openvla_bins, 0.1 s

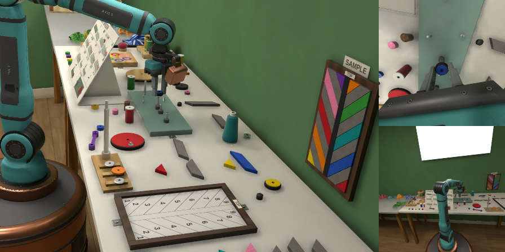R -111 -128 1727, -9 91 41, 76 -21 62, 30. Base. Camera 690, 8 -91 -41

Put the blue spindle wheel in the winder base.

127 129 129 128 128 128 47 128 128 128
